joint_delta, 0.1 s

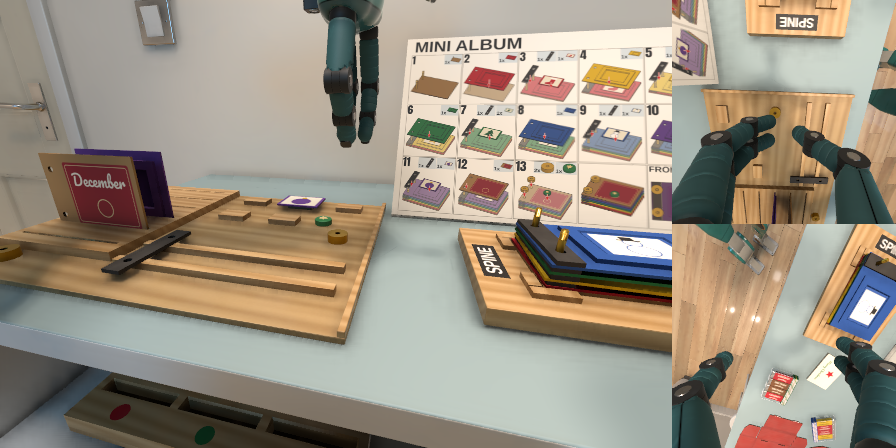R joints 106 74 -65 116 106 -96 27, 422 -194 1030, 0 0 -100, 76 66 0, 113, tips 0 -66 145, 12 64 147, -12 65 147. L joints 96 67 -58 107 97 -98 78, 470 194 1000, 2 -1 -100, -97 -26 -1, 18, tips 0 18 145, 12 -17 147, -12 -17 147. Torso joints 441. Base. Head 30 21. Camera 185 46 1020, 81 47 -36, 50 -87 0

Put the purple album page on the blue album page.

R500500500500500500500500t500500500i500500500m500500500 L465582523528517504446501t500500500i500501499m500501499 B500500500 E500500
